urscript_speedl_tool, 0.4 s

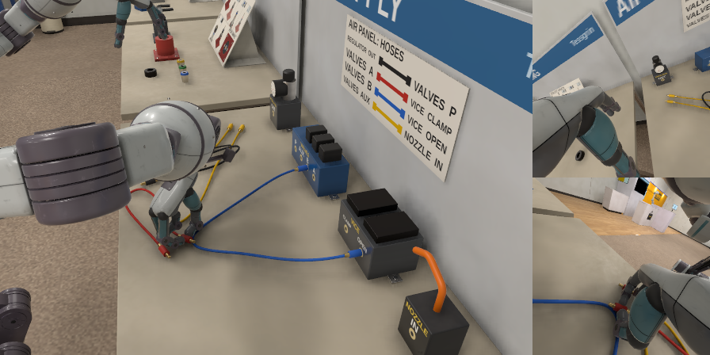R -193 677 743, 13 98 -12, -71 1 -71, 0, tips 24 41 132, 29 68 135, 9 54 85. L -381 397 1337, 1 100 0, -80 1 -60, 119, tips 21 14 152, 30 -130 154, 6 -130 154. Base. Camera 678, 0 56 83, 100 1 0

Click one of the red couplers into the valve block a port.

speedl(in_tool([0.012, -0.021, -0.061, 0.03, -0.01, -0.11]), a=5) # right
rq_move(255) # right
set_thumb([0.000, 0.003, 0.000]) # right
set_index([0.001, -0.003, -0.002]) # right
set_middle([0.000, 0.000, -0.012]) # right
speedl(in_tool([0.000, 0.000, 0.000, 0.00, 0.00, 0.00]), a=5) # left
rq_move(0) # left
set_thumb([0.000, 0.000, 0.000]) # left
set_index([0.000, 0.000, 0.000]) # left
set_middle([0.000, 0.000, 0.000]) # left
set_base([0.000, 0.000, 0.000])
